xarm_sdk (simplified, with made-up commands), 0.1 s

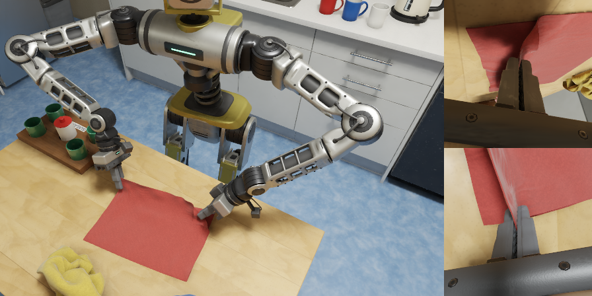R 361 -119 846, 33 31 -89, 94 0 35, 2. L 352 162 844, 27 -61 -74, 94 0 34, 2. Base. Camera 832 422 1691, -64 -27 -72, -40 92 1
right.set_servo_cartesian([360.7, -119.2, 845.6, 158.8, -16.6, 96.4])
right.set_gripper_position(15)
left.set_servo_cartesian([352.4, 162.5, 844.1, 155.3, 35.3, 75.3])
left.set_gripper_position(16)
base.move(0.0, 0.0, 0.0)

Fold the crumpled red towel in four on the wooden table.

right.set_servo_cartesian([359.8, -119.6, 843.6, 158.8, -16.6, 96.5])
right.set_gripper_position(0)
left.set_servo_cartesian([350.2, 162.6, 842.1, 155.3, 35.3, 75.3])
left.set_gripper_position(0)
base.move(-0.2, 0.0, 0.0)
